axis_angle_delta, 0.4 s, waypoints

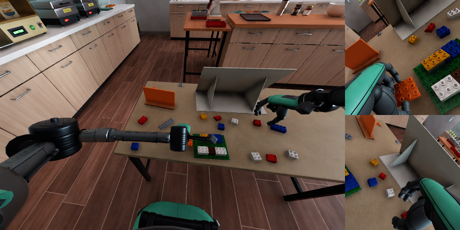R 511 -326 878, 0 1 -100, 89 45 1, 42, tips 15 18 124, 24 75 125, 6 75 125, -10 40 66, -22 39 60. L 432 -8 762, -1 -7 -100, -100 0 1, 26, tips 16 -18 107, 17 -75 107, 6 -43 65, -10 -41 58, -21 -40 52. Base. Head 7 40. Camera 151 10 1264, 65 9 -75, 12 -99 -2

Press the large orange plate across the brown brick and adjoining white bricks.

right position: 0.0 0.0 0.0; gripper: 4.2; thumb: 0.0 0.0 0.0; index: 0.0 0.0 0.0; middle: 0.0 0.0 0.0; ring: 0.0 0.0 0.0; little: 0.1 0.0 -0.1
left position: -1.5 -9.7 1.4; rotation: -0.90 -0.11 0.41 7.1; gripper: 1.2; thumb: 0.0 -0.5 -0.2; index: 0.1 0.7 -0.2; middle: 0.0 -0.1 -0.2; ring: -0.1 -0.2 -0.2; little: 0.0 -0.1 -0.1
base: 0.0 0.0 0.0
